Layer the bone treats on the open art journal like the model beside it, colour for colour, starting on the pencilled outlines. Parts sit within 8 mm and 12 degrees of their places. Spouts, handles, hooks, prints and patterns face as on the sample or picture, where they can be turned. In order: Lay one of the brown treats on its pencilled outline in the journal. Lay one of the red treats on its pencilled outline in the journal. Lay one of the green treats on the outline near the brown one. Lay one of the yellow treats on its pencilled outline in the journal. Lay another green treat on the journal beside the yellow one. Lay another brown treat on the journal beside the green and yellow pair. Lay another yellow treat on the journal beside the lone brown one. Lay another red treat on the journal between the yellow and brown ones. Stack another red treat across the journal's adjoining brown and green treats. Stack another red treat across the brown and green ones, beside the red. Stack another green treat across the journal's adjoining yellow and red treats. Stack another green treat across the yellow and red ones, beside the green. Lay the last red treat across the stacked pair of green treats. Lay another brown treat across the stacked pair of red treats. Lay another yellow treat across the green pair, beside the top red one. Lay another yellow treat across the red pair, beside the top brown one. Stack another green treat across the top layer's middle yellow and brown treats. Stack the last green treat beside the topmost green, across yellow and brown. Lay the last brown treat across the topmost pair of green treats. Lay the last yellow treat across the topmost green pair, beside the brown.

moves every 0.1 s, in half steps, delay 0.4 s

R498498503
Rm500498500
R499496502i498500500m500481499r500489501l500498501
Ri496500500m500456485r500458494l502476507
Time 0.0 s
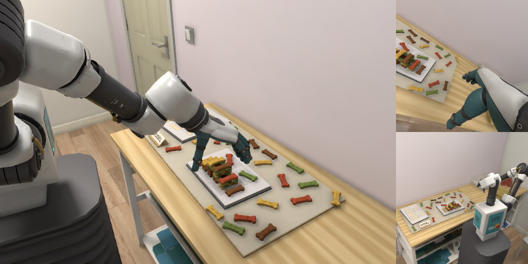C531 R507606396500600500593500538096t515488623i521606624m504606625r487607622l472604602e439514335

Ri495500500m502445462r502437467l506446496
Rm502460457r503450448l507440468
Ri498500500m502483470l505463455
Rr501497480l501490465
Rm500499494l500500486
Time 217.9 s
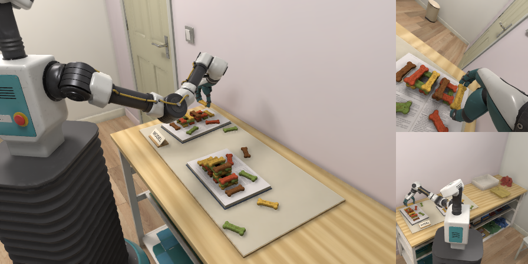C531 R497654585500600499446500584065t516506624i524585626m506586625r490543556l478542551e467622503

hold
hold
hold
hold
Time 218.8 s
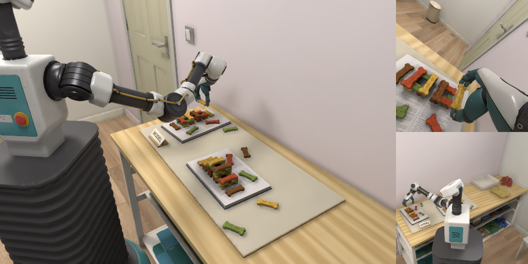C531 R496654587500600500445500583065t515506624i524585625m506587625r490543556l478542551e466622505

R495534504
R497524500
R496512498
R498506497
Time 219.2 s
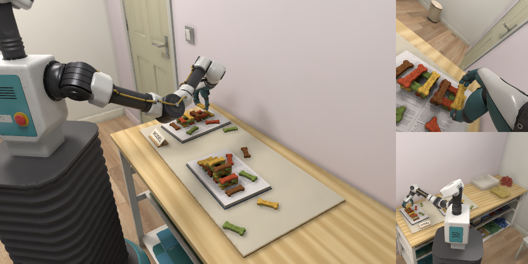C531 R495661589500600500443500582065t515506624i524585625m506587625r490543556l478542551e464624507

Ri500489499
hold
hold
R496494498t500507500i499495500m500499500
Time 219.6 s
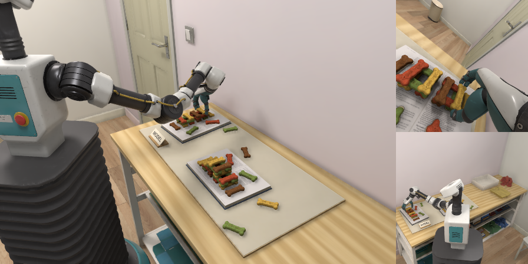C531 R494668589500600500443500582065t515506624i524585625m506587625r490543556l478542551e462625508

Rt500501500i499500500m499500500
R496492498t500498500i499502500m500502500
Rt500496500i500504500m500504500
R499490498t500494500i500508500m500507500r500499502l500499501
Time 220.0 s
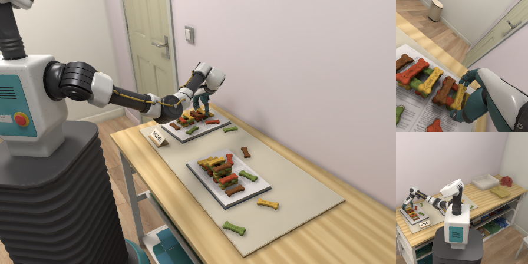C531 R495668589500600500443500582065t515506624i525584625m506586625r490543556l478542551e462625508

R498486497m500505500r500496503l501497503
R498476491500496500500t500498500i500504500r500499505l501498505
R497468482500492500500r500499503
R496460468500486500500r499501505l500500502
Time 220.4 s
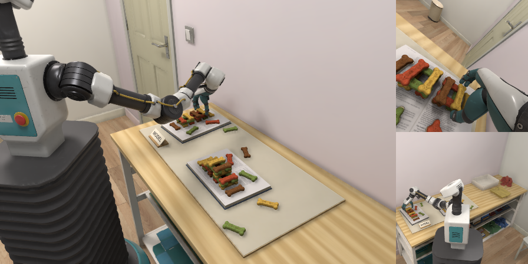C531 R494668589500600500443500582069t515504624i524587625m506589625r490543556l478542551e462625508

R494458452499478498500i500499500l500500503
R492464436500470500500t500501500
R492470426500464500500r500500502
R493476420498462501500l500500502
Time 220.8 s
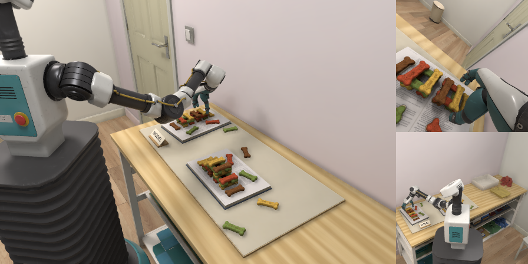C531 R494664588500600500441500581079t515499624i524594625m506593625r490541560l479539555e463625507

R491478419498460501500
R491482419498460501500r500499501
R491486419500458500500
R491488419500460500500l501500500
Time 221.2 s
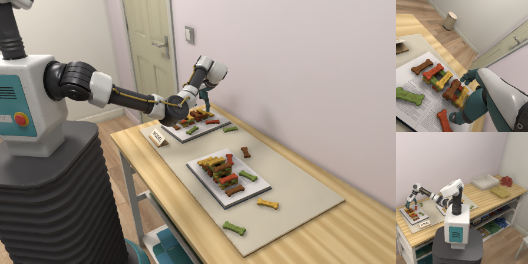C531 R493658577501600500427500569078t515500624i524593625m506593625r490541564l478539558e470622497

R491492419500460503500
R493494428498466501500
R494496439498470501500
R495496456500478500500
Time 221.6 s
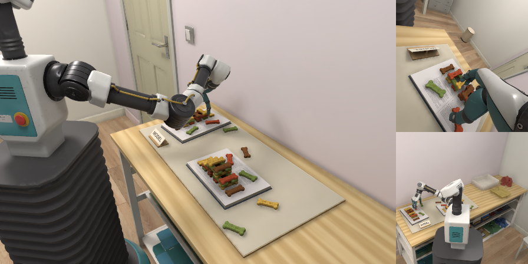C531 R492655562501600500412501547078t515500624i524593625m506593625r490540566l478539559e476616485

R496498471500486500500
R496498485500494500500
hold
hold
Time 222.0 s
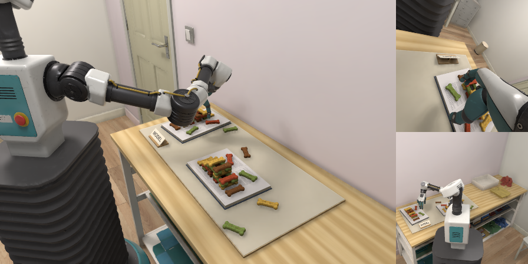C531 R491654548501600500403501524078t515500624i524593625m506593625r490540566l479539559e481607475

hold
B497499498
B492496495
B486493491
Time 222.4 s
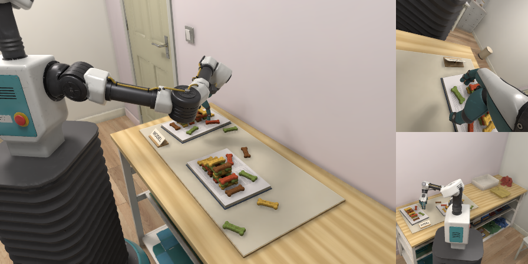C531 R491654544500600500402500518078t515500624i524593625m506593625r490540566l479539559e482603472

B479490488
B474488485
B469486481
B464484478
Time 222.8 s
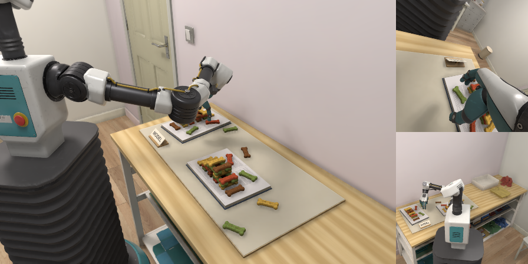C531 R492654542500600500402500519078t515500624i524593625m506593625r490540566l479539559e482603470

B461483476
B458481475
B455480473
B454479472
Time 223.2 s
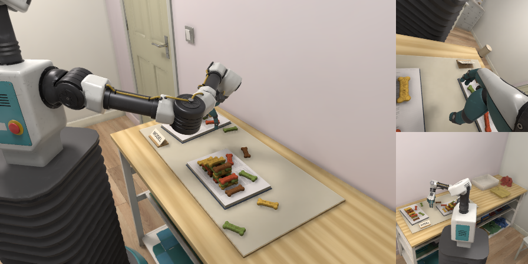C531 R499654522500600500403500524078t515500624i524593625m506593625r490540566l479539559e486603453

B453479471
B452479471
B453480472
B455480472
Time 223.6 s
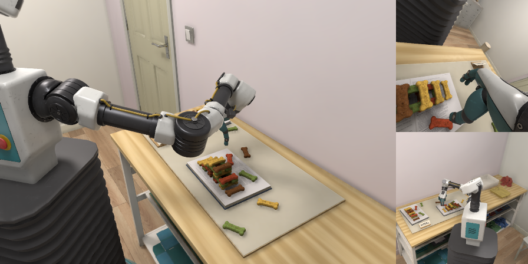C531 R508654491500600500405500532078t515500624i524593625m506593625r490540566l479539559e489603424

B456481473
B460482476
B464484478
B468485480
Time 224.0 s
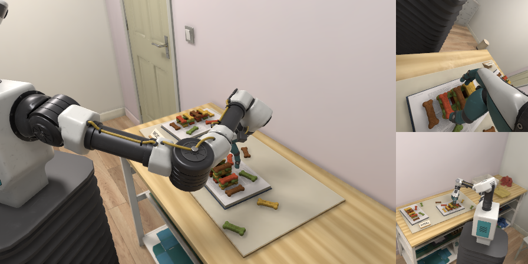C531 R514654456500600500408500540078t515500624i524593625m506593625r490540566l479539559e490603392

B472487483
B478490487
B484493490
B490495494
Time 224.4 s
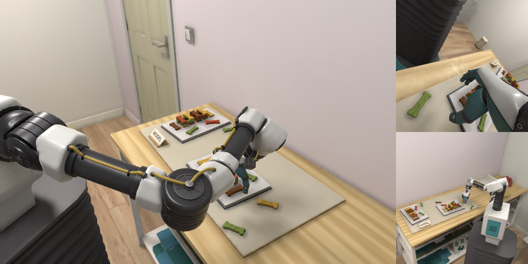C531 R518654427500600500411500546078t515500624i524593625m506593625r490540566l479539559e488603363

hold
hold
hold
hold
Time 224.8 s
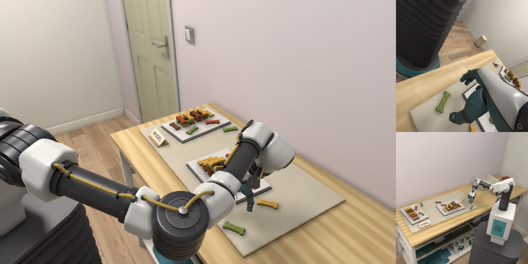C531 R518654411500600500413500549078t515500624i524593625m506593625r490540566l479539559e486603347

hold
hold
hold
hold
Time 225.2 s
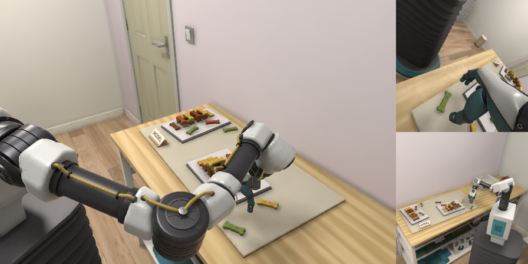C531 R519654411500600500413500550078t515500624i524593625m506593625r490540566l479539559e486603346

hold
R497508501
R497520498
R497536498
R497548498500500500500
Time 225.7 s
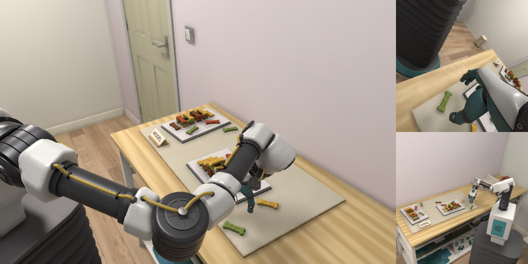C531 R519654411500600500413500550078t515500624i524593625m506593625r490540566l479539559e486603346

R496560499
R496562499
R496556499
R496548499
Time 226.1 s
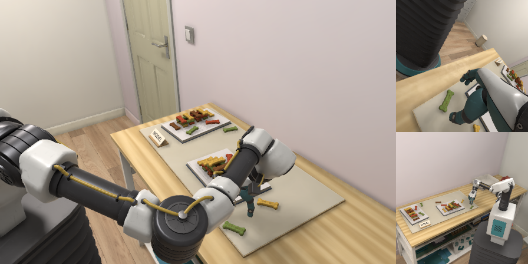C531 R518660411500600500413500549078t515500624i524593625m506593625r490540566l479539559e486606346

R497540501
R497530501
R498520499
R498510499
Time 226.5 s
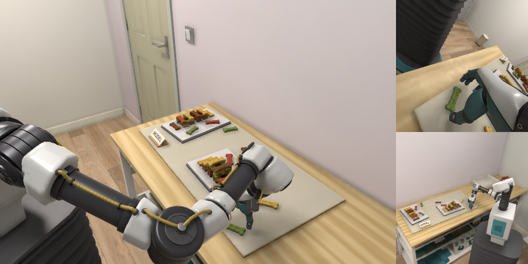C531 R518672411500600500413500549078t515500624i524593625m506593625r490540566l479539559e483615349

R498506499
Rm500500501
hold
R498504499498500499500t500500501m501500502
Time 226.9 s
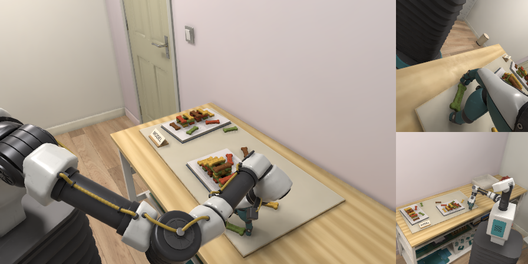C531 R518677411500600500413500549078t515500624i524593625m506594624r490540566l479539559e481620351

hold
Rt500506500i500494500m500494501
Rt500504500
Ri500494500
Rt500505500i500494500
Ri500494500
Ri500494500m500499500
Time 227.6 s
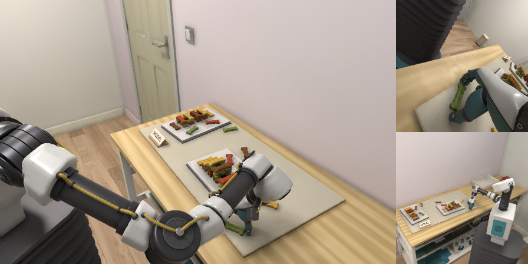C531 R518677411499600501413499549077t515501625i524592625m506593625r490540566l479539559e481620352

Rt500506500i500494500
Rt500505500i499497500m500498500
Rt500509500i499495500m500495500r500500498l500500498
Rt501513500i499492500m500493500r500500497
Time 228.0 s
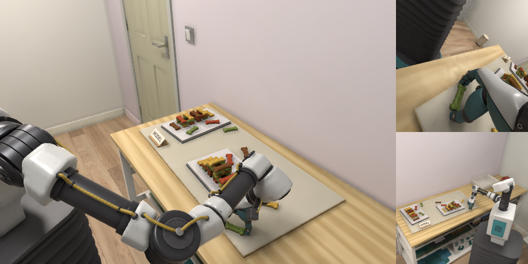C531 R518677411499600501413499549071t515503624i524585625m506592625r490540566l479539559e481620352

Rl501500497
Rt501513500i499490500m500494500r500500497
Rt501513500r500500497l501501498
Rl500500498
Rr500500497l500500498
hold
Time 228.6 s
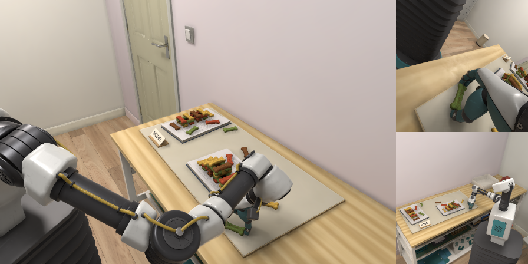C531 R518677411499600501413499549066t515506624i524586625m506588625r490540563l479539557e481620352

R498500499r500501497l500501498
R498496499
R497492501
R495486504498502499500i499487500r500501498l500501498
R493476514498508499500
R488468525499516497500
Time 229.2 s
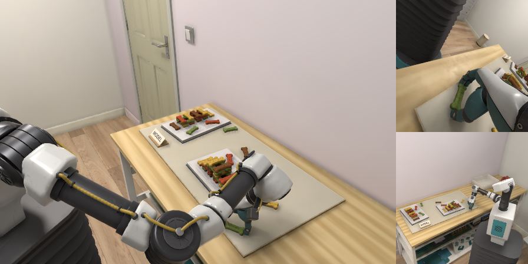C531 R518677411500600500413499549065t515506624i524586625m506587625r490540559l479540553e481620352

R483462539501526498500i499489499r500502499
R480460552501532498500
R477460559500538500500
R475460565500540500500
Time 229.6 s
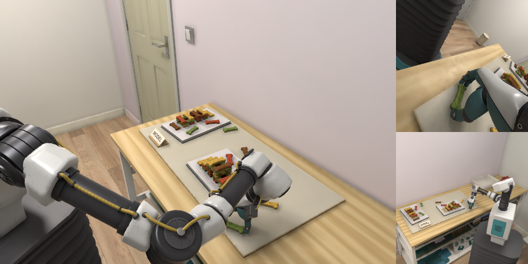C531 R518676412500600499414500551065t515506624i524585626m506587625r490542556l478541551e482619351

R476462568502542501500
R476462568503542499500
R476464568503542499500
R474464567501542498500
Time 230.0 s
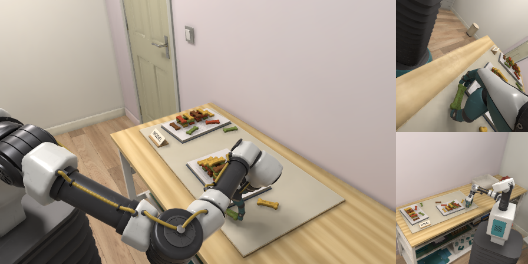C531 R515669421501600499426501567065t515506624i524585625m506586625r490543555l478541551e482616348

R474466567500542500500
R474470567500540500500
R476478568501540498500
R476486568501542498500
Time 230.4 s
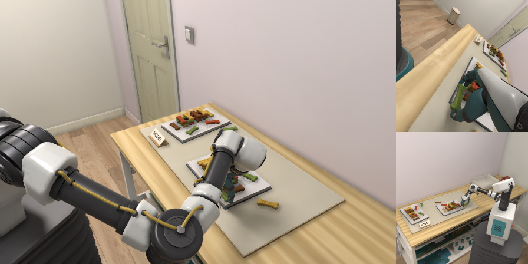C531 R510662434500600499447501585065t515506624i524585625m506586625r490543555l478541551e482617349

R475492565500542500500
R475494565500542500500
R475496565501540498500
R474498567501542498500
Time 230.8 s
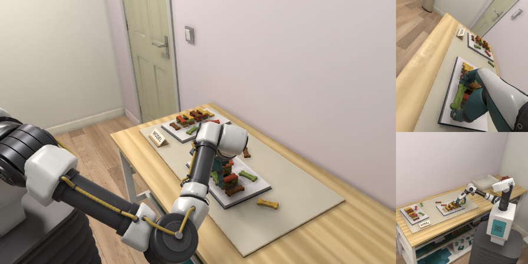C531 R506657447501600499473501596065t515506624i524585625m506586625r490543555l478541551e478627357

R477498567501542498500
R477498567501542498500
R475498565499540497500
R475500565498540499500
